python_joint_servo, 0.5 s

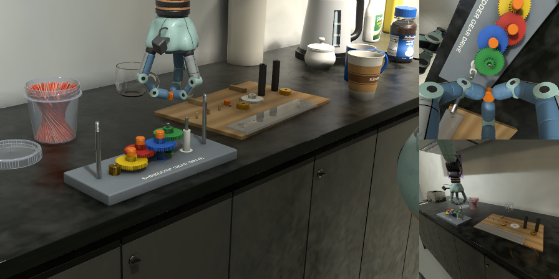R joints -42 31 100 -8 43 40, 366 341 116, 0 0 -100, 99 13 0, 11, tips 0 -14 132, 11 6 132, -12 6 131. Torso joints 274. Base. Camera -505 1048 447, 69 -64 -34, -67 -74 3
arm.servo_j([-0.729, 0.545, 1.744, -0.138, 0.752, 0.695])
arm.gripper.move(0.011)
arm.move_thumb(0.000, -0.014, 0.132)
arm.move_index(0.011, 0.006, 0.132)
arm.move_middle(-0.012, 0.006, 0.131)
torso.move(0.274)
base.move(0.000, 0.000, 0.000)

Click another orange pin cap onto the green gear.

arm.servo_j([-0.766, 0.591, 1.749, -0.145, 0.699, 0.761])
arm.gripper.move(0.000)
arm.move_thumb(0.000, -0.012, 0.130)
arm.move_index(0.008, 0.004, 0.129)
arm.move_middle(-0.009, 0.004, 0.129)
